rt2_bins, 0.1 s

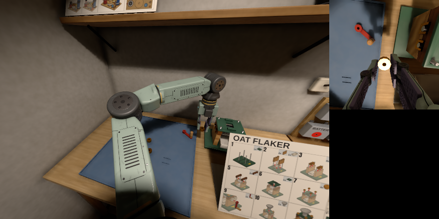R 687 -197 145, -1 0 -100, -16 -99 0, 26. Base. Camera 245 1 551, 83 1 -56, 1 -100 0

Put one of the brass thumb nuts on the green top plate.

0 136 116 137 128 128 148 211 128 128 128
